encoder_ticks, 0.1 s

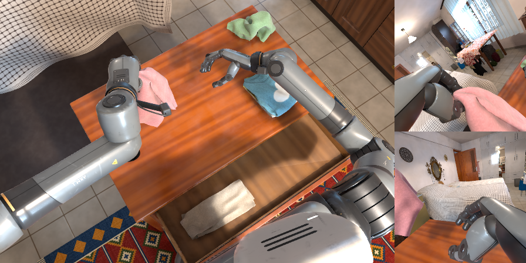R joints 4 45 -5 106 88 -45 10, 579 -217 959, 5 78 -62, 97 10 20, 41, tips 16 18 123, 26 75 125, 6 76 125, -15 76 121. L joints 95 66 -95 127 32 -50 89, 582 5 1130, 32 -13 -94, -87 35 -35, 0, tips 18 -43 121, 25 -59 125, 6 -59 125, -13 -52 121. Torso joints 693. Base. Camera 144 73 1834, 32 -17 -93, -50 -86 -1
2098,2563,1986,3258,3055,1533,2161,41,16,18,123,26,75,125,6,76,125,-15,76,121,3127,2800,971,3491,2416,1474,3065,0,18,-43,121,25,-59,125,6,-59,125,-13,-52,121,693,0,0,2048

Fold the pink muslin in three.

2097,2578,1978,3269,3026,1534,2175,41,16,18,123,26,75,125,6,75,124,-15,76,121,3129,2816,946,3460,2432,1584,2996,0,21,-67,109,23,-40,116,6,-49,120,-13,-53,121,694,0,0,2048
